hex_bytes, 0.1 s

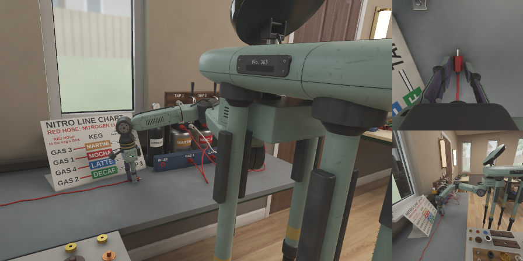R -259 510 1058, 12 99 7, 49 0 -87, 29. Base. Camera 1271, 1 25 97, 100 -5 0

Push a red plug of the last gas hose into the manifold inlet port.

800800800800800800FF5800800800
